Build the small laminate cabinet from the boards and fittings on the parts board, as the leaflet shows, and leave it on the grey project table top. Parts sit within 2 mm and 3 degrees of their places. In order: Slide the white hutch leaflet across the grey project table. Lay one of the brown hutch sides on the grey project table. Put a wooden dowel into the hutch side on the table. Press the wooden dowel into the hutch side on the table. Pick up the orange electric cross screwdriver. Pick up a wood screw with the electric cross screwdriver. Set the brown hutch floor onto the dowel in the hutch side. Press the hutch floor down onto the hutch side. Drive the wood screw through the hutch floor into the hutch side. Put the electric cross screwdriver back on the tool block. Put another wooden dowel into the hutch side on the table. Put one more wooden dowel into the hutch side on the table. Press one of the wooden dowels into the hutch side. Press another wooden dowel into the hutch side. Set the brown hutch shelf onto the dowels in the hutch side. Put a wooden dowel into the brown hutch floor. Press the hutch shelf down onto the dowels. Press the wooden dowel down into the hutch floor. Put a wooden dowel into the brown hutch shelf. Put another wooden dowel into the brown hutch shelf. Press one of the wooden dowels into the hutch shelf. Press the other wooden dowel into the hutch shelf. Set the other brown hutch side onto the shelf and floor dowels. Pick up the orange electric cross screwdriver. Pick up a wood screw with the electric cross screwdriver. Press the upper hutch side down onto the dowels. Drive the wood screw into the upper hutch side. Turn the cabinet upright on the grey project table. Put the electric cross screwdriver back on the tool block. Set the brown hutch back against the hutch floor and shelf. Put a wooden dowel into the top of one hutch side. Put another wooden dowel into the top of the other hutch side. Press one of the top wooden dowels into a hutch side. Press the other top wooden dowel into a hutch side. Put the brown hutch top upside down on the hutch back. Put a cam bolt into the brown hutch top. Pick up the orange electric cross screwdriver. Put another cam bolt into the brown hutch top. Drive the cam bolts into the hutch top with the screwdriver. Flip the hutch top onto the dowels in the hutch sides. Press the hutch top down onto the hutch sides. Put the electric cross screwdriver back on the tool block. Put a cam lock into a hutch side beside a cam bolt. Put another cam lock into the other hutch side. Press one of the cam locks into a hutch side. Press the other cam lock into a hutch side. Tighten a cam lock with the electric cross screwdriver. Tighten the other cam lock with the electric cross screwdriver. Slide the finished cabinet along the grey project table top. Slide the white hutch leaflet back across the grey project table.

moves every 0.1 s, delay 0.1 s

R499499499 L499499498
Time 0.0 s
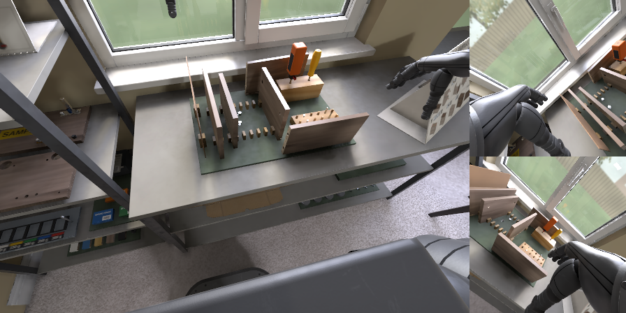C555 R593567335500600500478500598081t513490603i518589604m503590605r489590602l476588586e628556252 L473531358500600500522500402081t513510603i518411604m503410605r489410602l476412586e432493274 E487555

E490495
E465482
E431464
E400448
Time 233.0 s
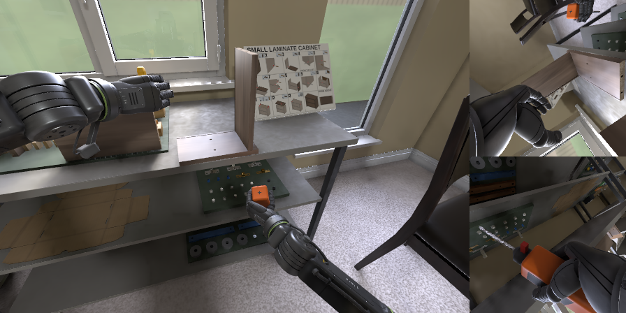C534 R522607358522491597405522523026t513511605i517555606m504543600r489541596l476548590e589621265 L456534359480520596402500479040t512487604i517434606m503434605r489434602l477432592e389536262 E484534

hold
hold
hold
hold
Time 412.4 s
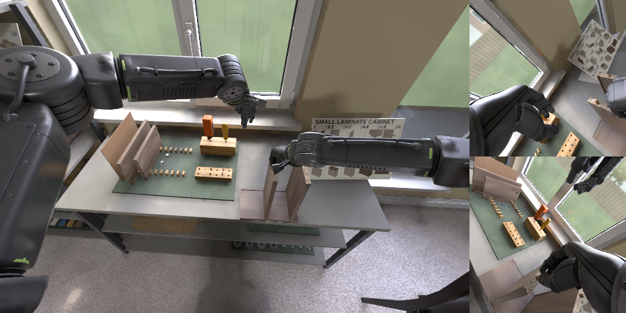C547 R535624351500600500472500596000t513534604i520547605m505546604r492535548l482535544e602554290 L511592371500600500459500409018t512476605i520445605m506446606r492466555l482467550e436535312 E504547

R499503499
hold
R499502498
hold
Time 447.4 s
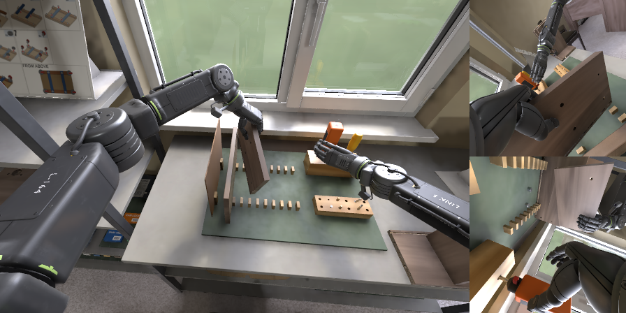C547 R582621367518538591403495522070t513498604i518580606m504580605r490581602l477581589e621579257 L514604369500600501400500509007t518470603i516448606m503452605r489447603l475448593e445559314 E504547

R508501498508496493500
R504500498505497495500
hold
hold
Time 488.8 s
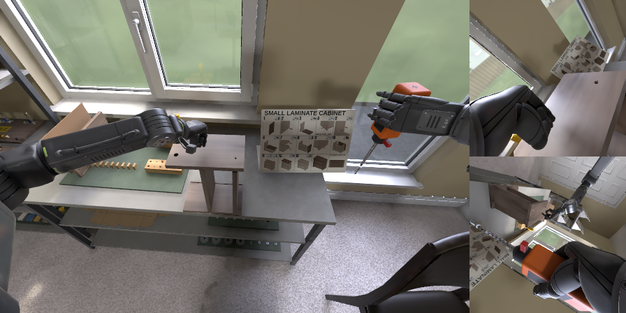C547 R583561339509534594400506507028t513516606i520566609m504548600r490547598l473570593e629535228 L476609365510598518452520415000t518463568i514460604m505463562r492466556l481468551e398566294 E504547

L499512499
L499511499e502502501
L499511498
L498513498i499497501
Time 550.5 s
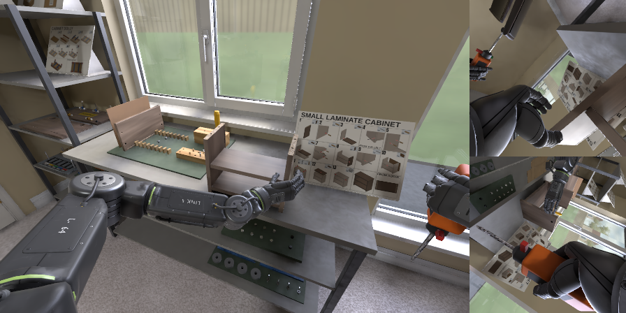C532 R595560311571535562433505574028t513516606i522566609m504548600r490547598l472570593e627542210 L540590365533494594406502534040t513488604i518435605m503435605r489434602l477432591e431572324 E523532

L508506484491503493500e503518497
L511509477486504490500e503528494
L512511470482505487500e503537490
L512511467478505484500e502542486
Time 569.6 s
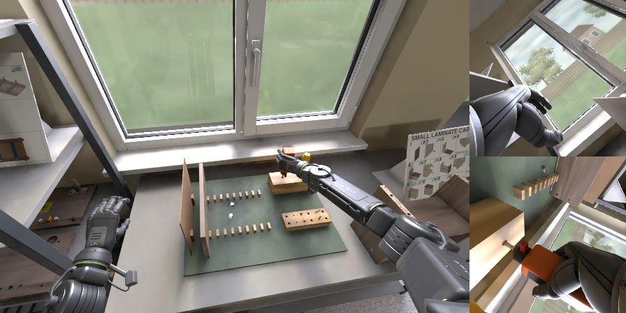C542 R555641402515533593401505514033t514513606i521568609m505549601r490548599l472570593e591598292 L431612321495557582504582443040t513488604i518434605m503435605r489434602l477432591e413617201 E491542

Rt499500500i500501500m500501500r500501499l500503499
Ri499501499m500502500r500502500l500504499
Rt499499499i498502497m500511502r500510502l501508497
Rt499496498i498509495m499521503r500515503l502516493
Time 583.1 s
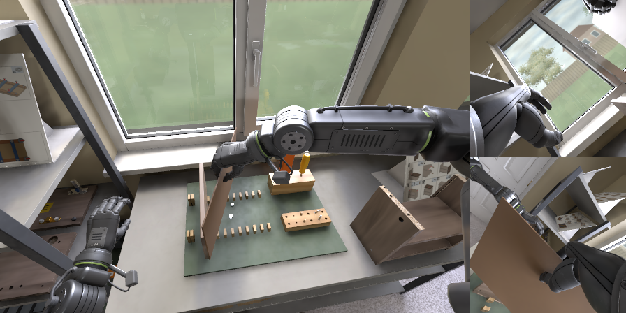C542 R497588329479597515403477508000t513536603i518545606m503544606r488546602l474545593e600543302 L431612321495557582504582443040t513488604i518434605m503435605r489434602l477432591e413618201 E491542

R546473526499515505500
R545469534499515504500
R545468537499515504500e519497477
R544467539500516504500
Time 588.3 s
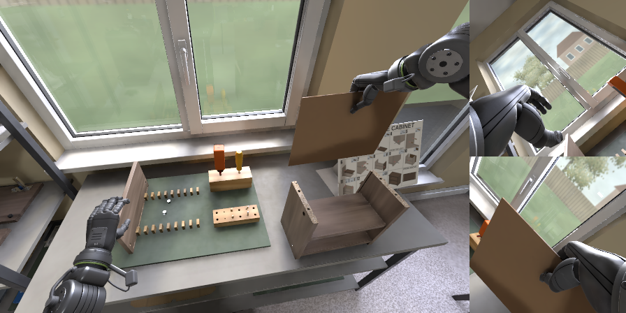C542 R575561361498599517471483594000t514536603i518545606m503544606r488546602l474545593e621544272 L431612321494557582504582443040t513488604i518434605m503435605r489434602l477432591e411618201 E491542

B496481501
B498491500
R497498498
hold
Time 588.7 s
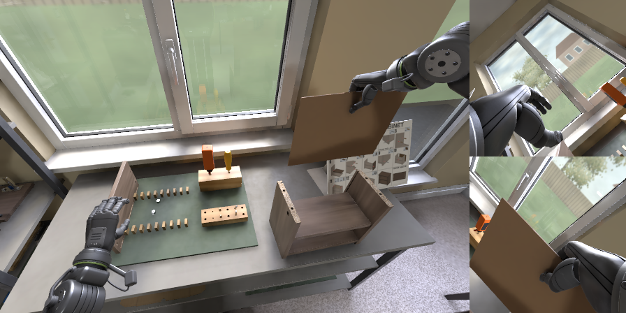C542 R574561361498599517471484594000t514536603i518545606m503544606r488546602l474545593e621544272 L430612321494558582504582443040t513488604i518434605m503435605r489434602l477432591e411617201 E491542

hold
hold
hold
hold
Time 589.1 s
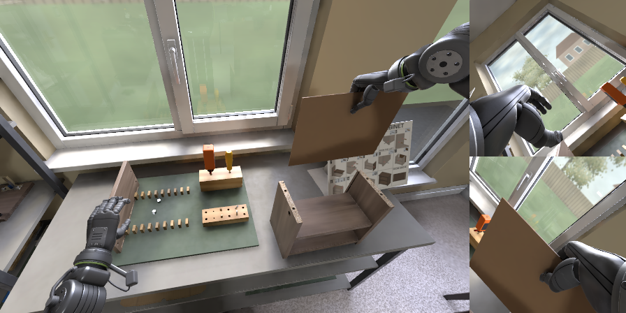C542 R575560361498599517471484594000t514536603i518545606m503544606r488546602l474545593e623544272 L431612321495557582504582443040t513488604i518434605m503435605r489434602l477432591e413618201 E491542

hold
hold
E494501
E476504
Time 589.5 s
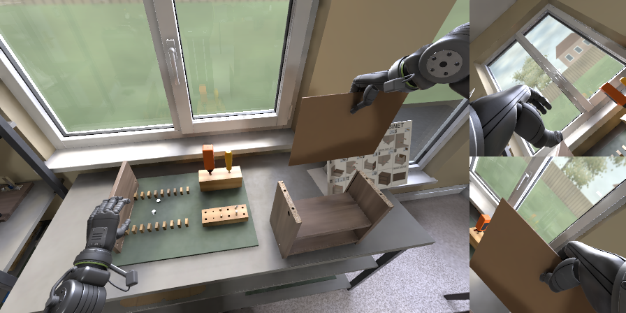C542 R575561361498599517471484594000t514536603i518545606m503544606r488546602l474545593e622544272 L431612321495557582504582443040t513488604i518434605m503435605r489434602l477432591e413618201 E491542

E454507
E445508
E457506
hold
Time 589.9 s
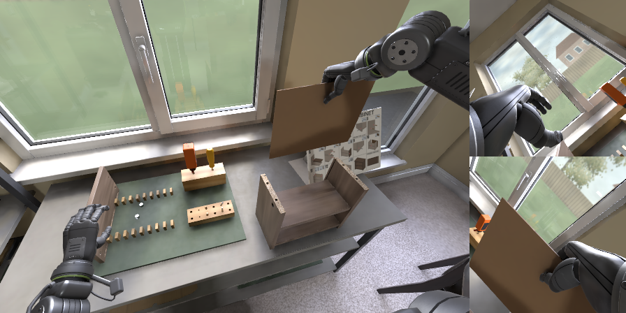C544 R556560370496599516458484589000t514536603i518545606m503544606r488546602l474545593e615543289 L419612311483557580512582444040t513488604i518434605m503435605r489434602l477432591e417617189 E483543

hold
hold
hold
hold
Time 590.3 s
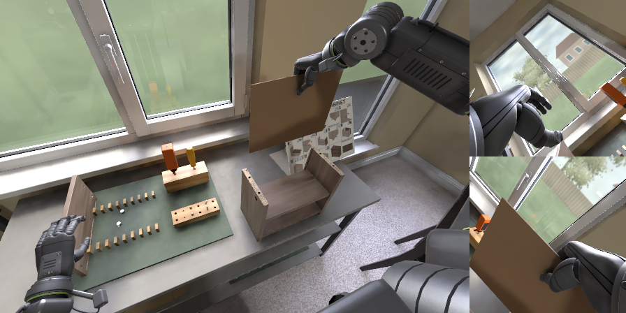C544 R544560375494599516450484585000t514536603i518545606m503544606r488546602l474545593e610543298 L412612304476557578517582445040t513488604i518434605m503435605r489434602l477432591e421617182 E478544

hold
R500510498
R500521497
R500528497
R500526497501499500500
R501520498
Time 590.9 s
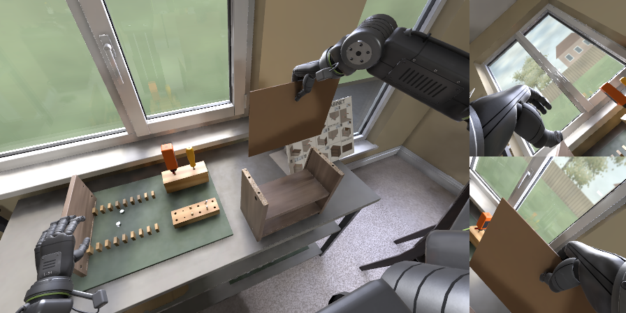C544 R544565374494599516450484585000t514536603i518545606m503544606r488546602l474545593e611545298 L412612304476557578517582445040t513488604i518434605m503435605r489434602l477432591e421617182 E478544

R500514497
R500508498
R499504498500500501500
hold
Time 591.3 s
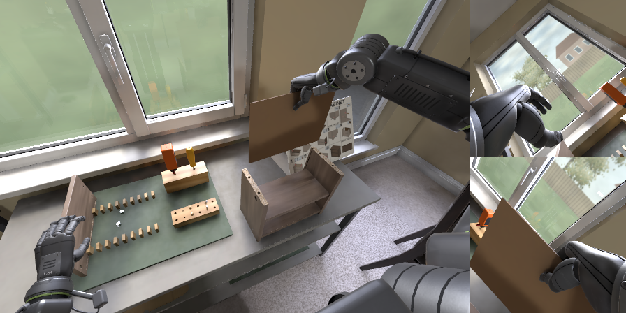C544 R544571374494598517450483585000t514536603i518545606m503544606r488546602l474545593e612547296 L412612304476557578517582445040t513488604i518434605m503435605r489434602l477432591e421617182 E478544

hold
hold
R500501498
R500504498
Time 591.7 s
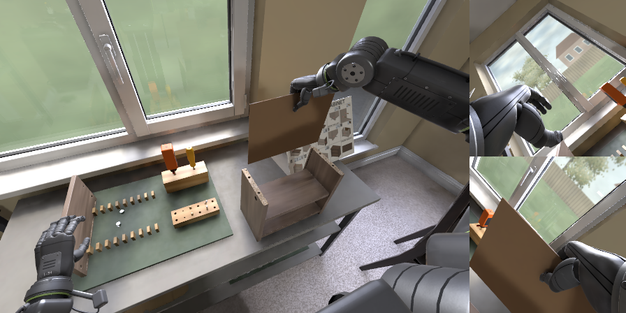C544 R544572374493598516450483585000t514536603i518545606m503544606r488546602l474545593e612547296 L412612304476557578517582445040t513488604i518434605m503435605r489434602l477432591e421617182 E478544

R500507498
R500507499
R500508499
R500507499
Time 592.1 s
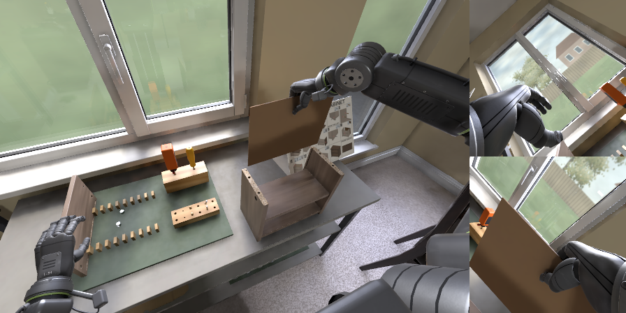C544 R544574374493598516450483585000t514536603i518545606m503544606r488546602l474545593e612548296 L412612304476557578517582445040t513488604i518434605m503435605r489434602l477432591e421617182 E478544

R500505498
hold
hold
hold
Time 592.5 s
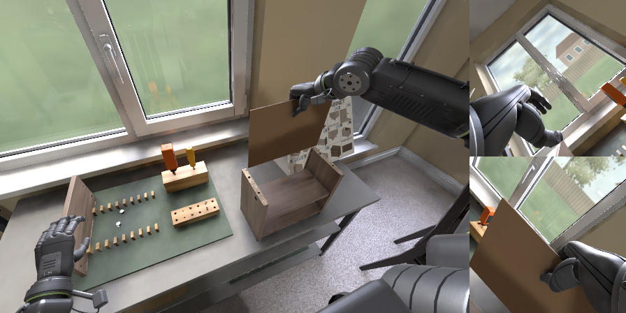C544 R544576374493598516450483585000t514536603i518545606m503544606r488546602l474545593e612548296 L412612304476557578517582445040t513488604i518434605m503435605r489434602l477432591e421617182 E478544

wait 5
R500501499
R500502499
R499504499499500500500
R499504498
R497503498
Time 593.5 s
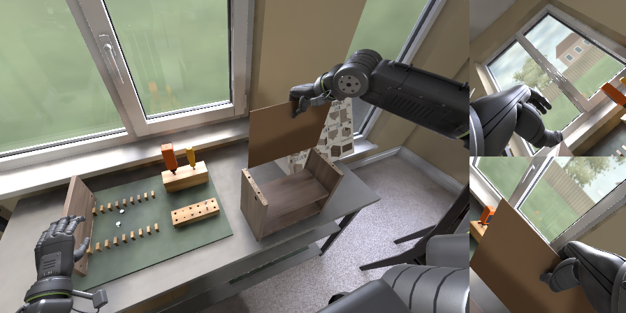C544 R544578374493599516450483585000t514536603i518545606m503544606r488546602l474545593e612548296 L412612304476557578517582445040t513488604i518434605m503435605r489434602l477432591e421617182 E478544

R497501497
R496499497
hold
R497498497
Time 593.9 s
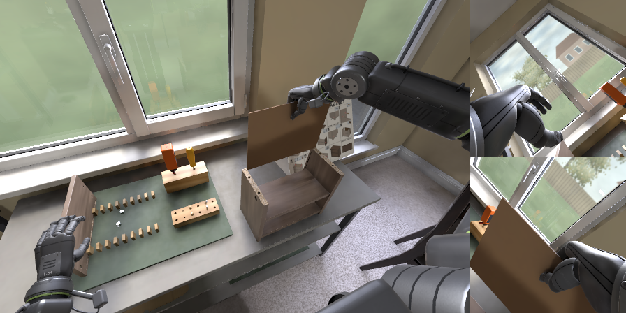C544 R543578374493599515450483585000t514536603i518545606m503544606r488546602l474545593e612548296 L412612304476557578517582445040t513488604i518434605m503435605r489434602l477432591e421617182 E478544

R498499497501499500500
hold
R499499497
R500498497500499500500
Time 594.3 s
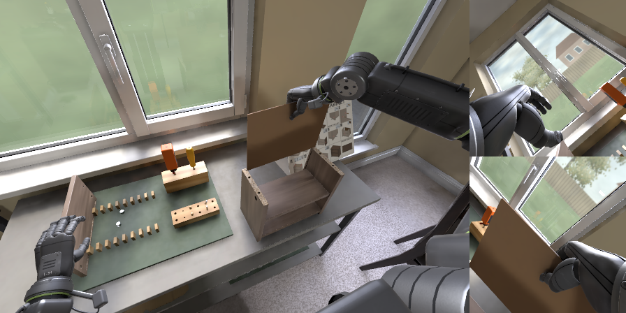C544 R543579374493598516449483584000t514536603i518545606m503544606r488546602l474545593e612548296 L412612304476557578517582445040t513488604i518434605m503435605r489434602l477432591e421617182 E478544

R499498497
R499498497
R499499497500499500500
R499499497
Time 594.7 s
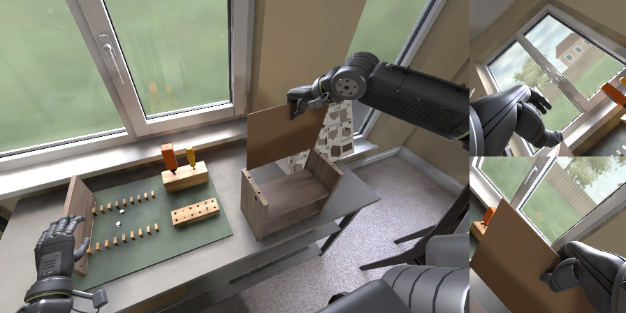C544 R543578373493599516449483584000t514536603i518545606m503544606r488546602l474545593e612548296 L412612304476557578517582445040t513488604i518434605m503435605r489434602l477432591e421617182 E478544

R499499497
hold
R498498499
R498498499500501500500
R497498499
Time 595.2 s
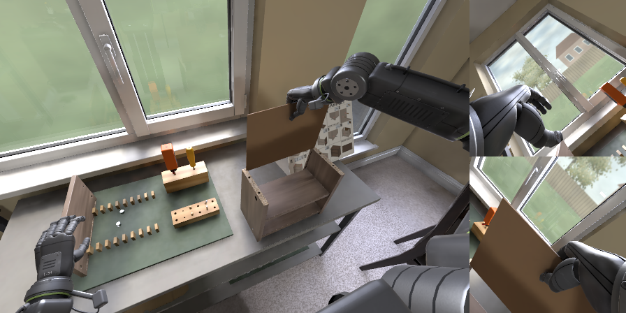C544 R542578373493599516448483584000t514536603i518545606m503543606r488546602l474545593e612549296 L412612304476557578517582445040t513488604i518434605m503435605r489434602l477432591e421617182 E478544

hold
hold
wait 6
R501500498500500501500
R502500498
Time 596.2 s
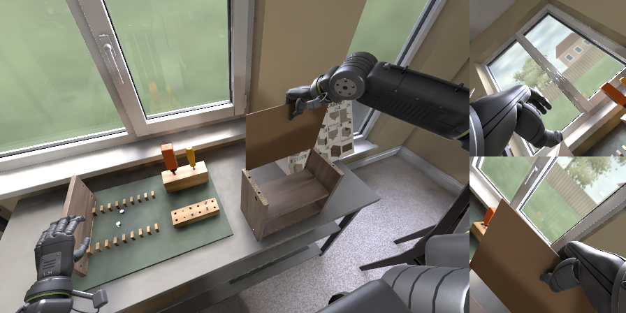C544 R542578373493599516449483584000t514536603i518545606m503544606r488546602l474545593e612548296 L412612304476557578517582445040t513488604i518434605m503435605r489434602l477432591e421617182 E478544

R503500498499501502500
R502500499
hold
R500500500500500501500
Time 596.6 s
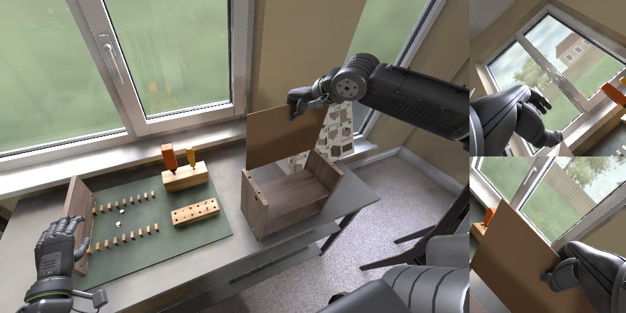C544 R543579373492599515450483585000t514536603i518545606m503544606r488546602l474545593e612549295 L412612304476557578517582445040t513488604i518434605m503435605r489434602l477432591e421617182 E478544

R500499500500499501500
hold
R500498499500499500500
R500499500
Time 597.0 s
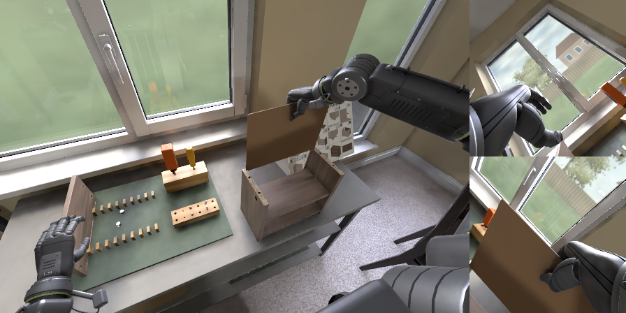C544 R543579373491598515449483584000t514536603i518545606m503543606r488546602l474545593e612549295 L412612304476557578517582445040t513488604i518434605m503435605r489434602l477432591e421617182 E478544

R500499499
hold
hold
R500499497500501501500
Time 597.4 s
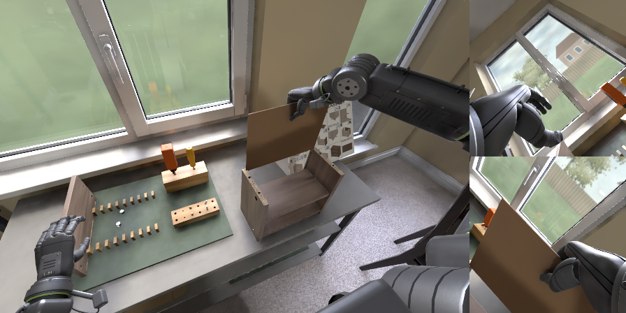C544 R543579373491599515449483584000t514536603i518545606m503544606r488546602l474545593e612549296 L412612304476557578517582445040t513488604i518434605m503435605r489434602l477432591e421617182 E478544

hold
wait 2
R500499499
hold
R500499500500499500500
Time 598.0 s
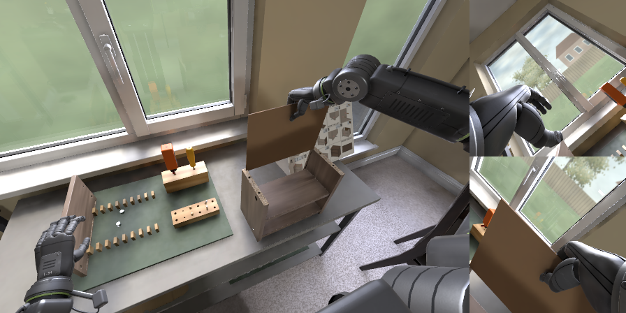C544 R543579373490598515450482585000t514536603i518545606m503544606r488546602l474545593e613549295 L412612304476557578517582445040t513488604i518434605m503435605r489434602l477432591e421617182 E478544

hold
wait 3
R500499498
R500499497500501500500
hold
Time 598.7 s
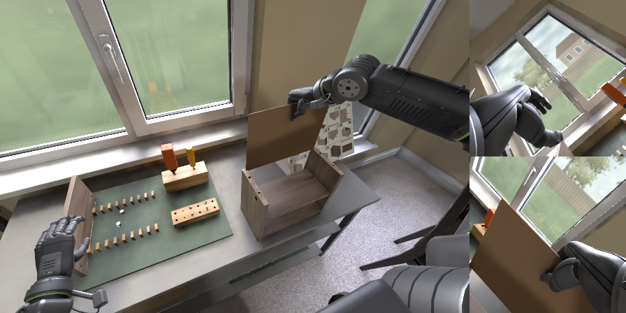C544 R543579374490598514449483584000t514536603i518545606m503544606r488546602l474545593e613549295 L412612304476557578517582445040t513488604i518434605m503435605r489434602l477432591e421617182 E478544

R500499497
hold
R499499499
hold
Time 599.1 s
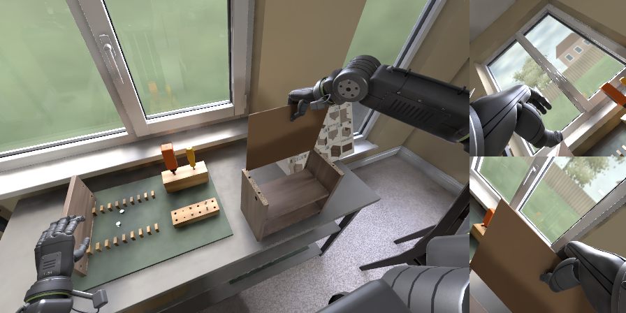C544 R543580373490598514450483585000t514536603i518545606m503544606r488546602l474545593e613549295 L412612304476557578517582445040t513488604i518434605m503435605r489434602l477432591e421617182 E478544

R499499500500499500500
hold
hold
R499499499
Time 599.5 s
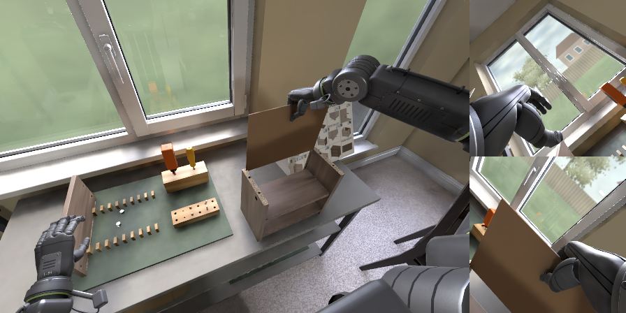C544 R543580374490598514449483584000t514536603i518545606m503544606r488546602l474545593e613549295 L412612304476557578517582445040t513488604i518434605m503435605r489434602l477432591e421617182 E478544

R499500498
hold
hold
R500500498
R501501498
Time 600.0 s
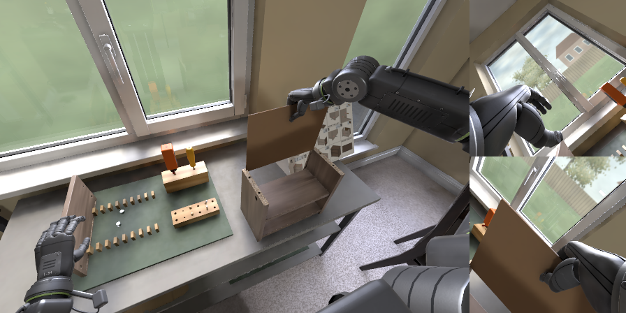C544 R543580374490598514449483584000t514536603i518545606m503544606r488546602l474545593e613549295 L412612304476557578517582445040t513488604i518434605m503435605r489434602l477432591e421617182 E478544

hold
hold
hold
hold
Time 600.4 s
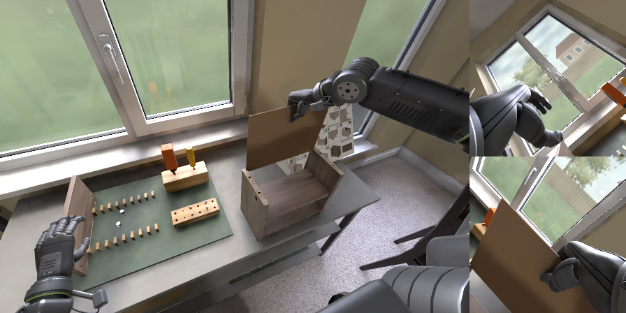C544 R543581373490598514449483584000t514536603i518545606m503544606r488546602l474545593e613549295 L412612304476557578517582445040t513488604i518434605m503435605r489434602l477432591e421617182 E478544

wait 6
R500503499
R500506499
R500509499
R500511499
R500520498
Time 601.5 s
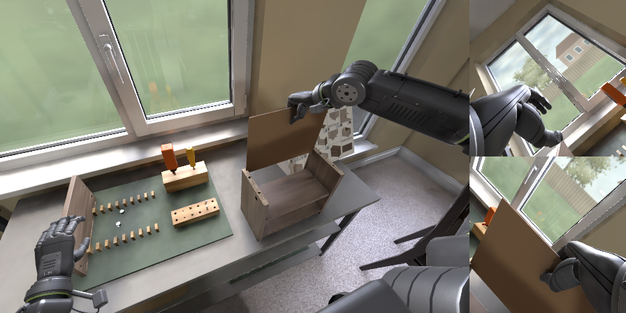C544 R544583374490598514449483584000t514536603i518545606m503544606r488546602l474545593e613550295 L412612304476557578517582445040t513488604i518434605m503435605r489434602l477432591e421617182 E478544

R500530498
R500538498
R499541498
R499541498
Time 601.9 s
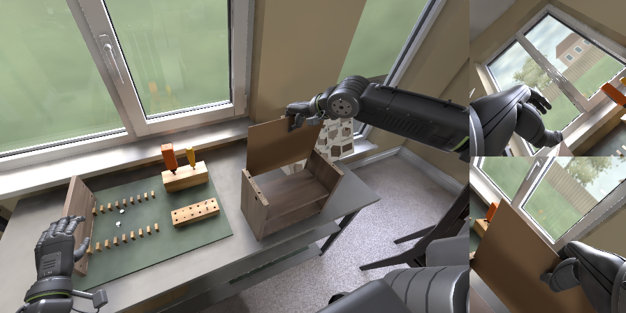C544 R544592374490598514449483584000t514536603i518545606m503544606r488546602l474545593e613551295 L412612304476557578517582445040t513488604i518434605m503435605r489434602l477432591e421617182 E478544

R499541498
R500541498
R500541499e496504507
R500542499e495504509
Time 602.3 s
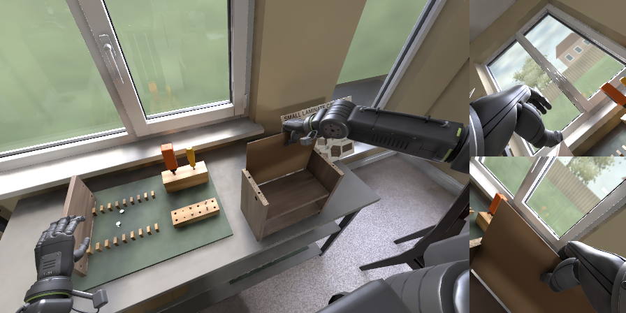C544 R543606374490598514449483584000t514536603i518545606m503544606r488546602l474545593e612553296 L412612304476557578517582445040t513488604i518434605m503435605r489434602l477432591e421617182 E478544

R499542498e493503510
R500542498
R499540498
R500532498
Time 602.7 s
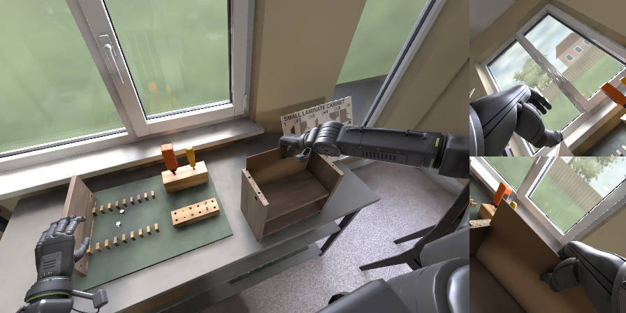C544 R543620374490598514449483584000t514536603i518545606m503543606r488546602l474545593e610555299 L412612304476557578517582445040t513488604i518434605m503435605r489434602l477432591e421617182 E478544

R499522498
R500513499
R500509499
R500507499
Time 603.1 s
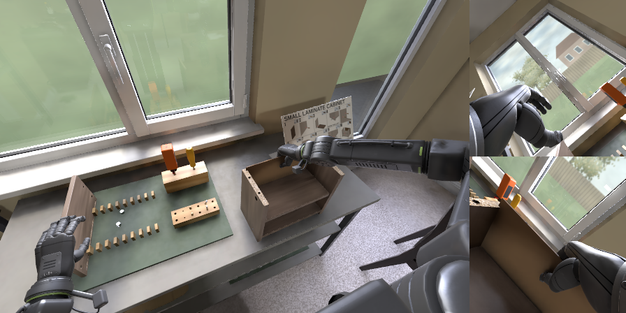C544 R544630373490598514449483584000t514536603i518545606m503543606r488546602l474545593e608557301 L412612304476558578517582445040t513488604i518434605m503435605r489434602l477432591e421617182 E478544

R500506499
R500504499
hold
hold
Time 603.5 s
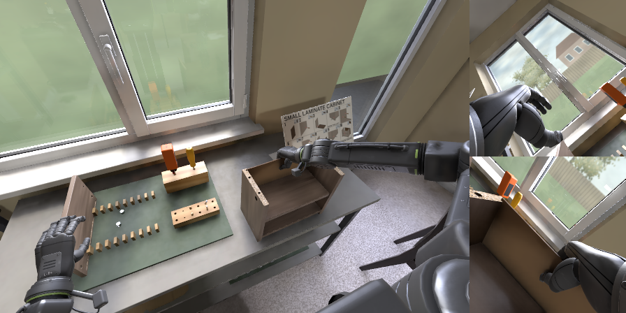C544 R544632374490598514449482584000t514536603i518545606m503544606r488546602l474545593e608558302 L412612304476557578517582445040t513488604i518434605m503435605r489434602l477432591e421617182 E478544

hold
R499500498t503525486i499486495m501491495
R499499498t499500500i500499500m500499500
Rt500499500i499501500m500501500r500501500l500501500
R499499498t500499500m500502500r500502500l500502500
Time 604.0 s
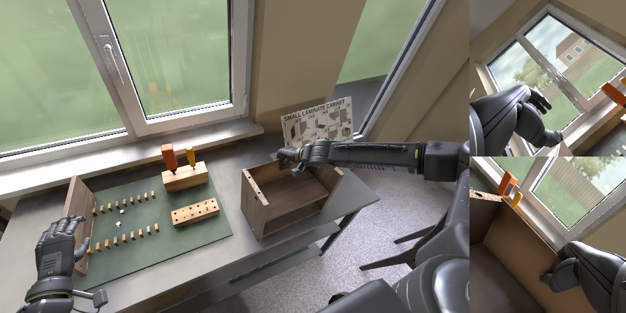C544 R543632374490598514449483584000t513534603i519547607m503544606r488546602l474545593e607558302 L412612304476557578517582445040t513488604i518434605m503435605r489434602l477432591e421617183 E478544

Rt500500499i499502499m500502499r500503500l500503500
Rt500499499i500503499m500503499r500504500l500504500
Rt500492500i500513499m500509500r500508500l502510499
Rt500485501i500517498m500513500r500512500l502514499
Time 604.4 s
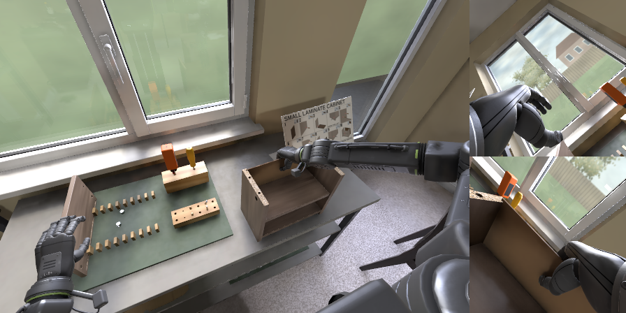C544 R543632373490598514449483584003t513532603i518548607m503547605r488549602l474549593e608558302 L412612304476557578517582445040t513488604i518434605m503435605r489434602l477432591e421617182 E478544

Rt500484502m500514500r501514500l501512499
Rt499490501i500506500r501509500l501508499
Ri500501500r501504500l501505499
hold
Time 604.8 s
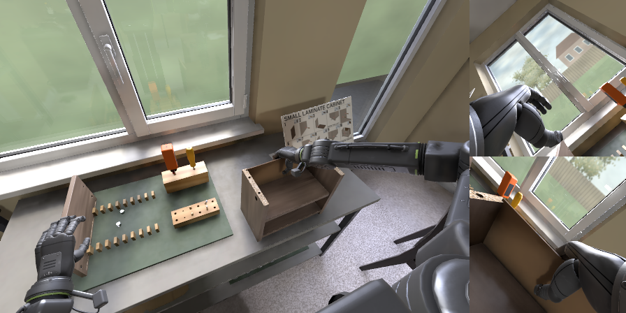C544 R543632373490598514449483584034t513516604i518564605m503562605r489564602l476563592e608558302 L412612304476557578517582445040t513488604i518434605m503435605r489434602l477432591e421617182 E478544

R500499500
hold
hold
hold
hold
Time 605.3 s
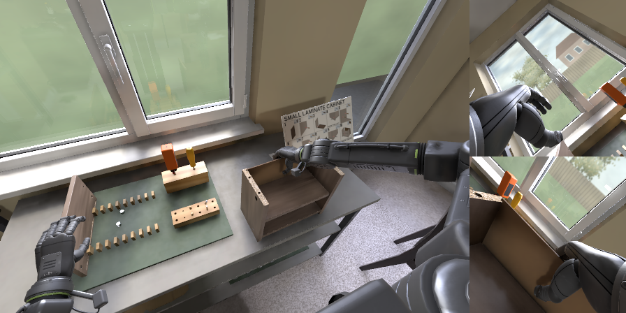C544 R543632374490598514449483584035t512516604i518563605m503563605r490564602l477566591e608558302 L412612304476557578517582445040t513488604i518434605m503435605r489434602l477432591e421617182 E478544

R500481499
R500463499
R500453498
R499457497
R499466498
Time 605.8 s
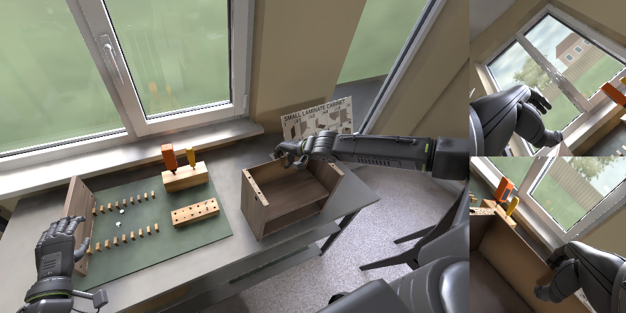C544 R544623374490598514449482584035t512516604i518563605m503563605r490564602l477566591e610556300 L412612304476557578517582445040t513488604i518434605m503435605r489434602l477432591e421617182 E478544

R499476499
R499485499
R500492499
hold
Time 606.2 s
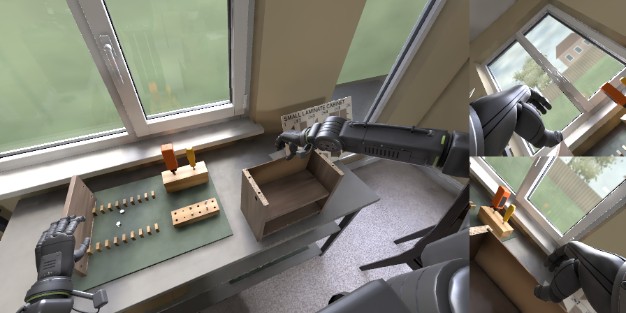C544 R543614374490598514449483584035t512516604i518563605m503563605r490564602l477566591e611554298 L412612304476557578517582445040t513488604i518434605m503435605r489434602l477432591e421617182 E478544

hold
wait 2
Li500499500m500499500
Lt500505501i500493501m500496500r500505499l500501500
Lt500513501i501485501m501488501r501521489l502513498
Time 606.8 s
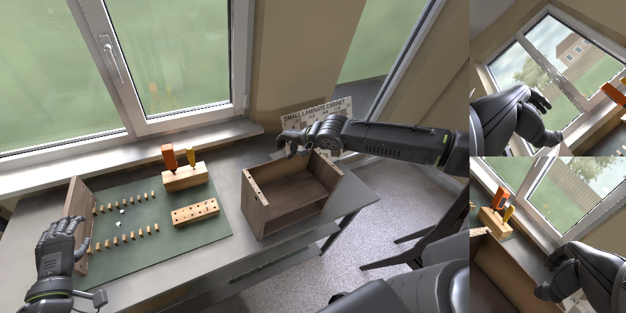C544 R544613374490598514449483584035t512516604i518563605m503563605r490564602l477566591e611554297 L412612304476557578517582445041t513488604i518434606m503434605r489434602l477432591e421617182 E478544

Lt500519500i502483500m502481501r502530473l505529487
Lt500517498i502485498m502481500r502525461l505533469
Li501491498m501488499r501510469l503520464
Lr501502482l501506477
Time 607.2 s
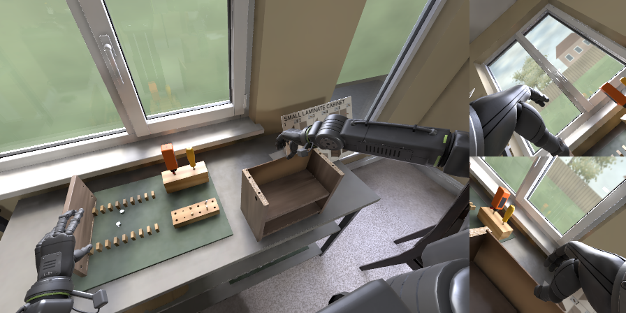C544 R543613374490598514449483584035t512516604i518563605m503563605r490564602l477566591e611554297 L412612304476557578517582445081t513508604i520413605m505413606r491466567l482466569e421617182 E478544

Lm500498499l500499489
Lr500500498
Rt500499500i500501500 Lr500500499
Rt500494501i501508502m500504501r500495498l500499500 Lr500500499l500500499
Rt500485501i501517501m501513501r500482489l502487497
